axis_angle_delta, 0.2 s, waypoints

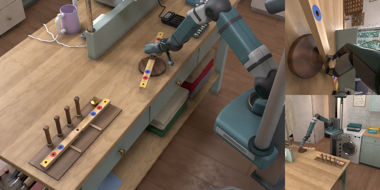R 723 -28 67, 39 -48 -79, 79 62 1, 19, tips 15 24 124, 15 71 125, 6 44 74. Camera -441 1053 1358, 53 -46 -71, -65 -76 1

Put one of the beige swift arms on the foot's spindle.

position: 0.4 0.5 -0.1; rotation: -0.65 -0.50 0.57 8.7; gripper: 1.8; thumb: 0.0 0.1 0.0; index: 0.0 0.0 0.0; middle: 0.0 0.0 0.0
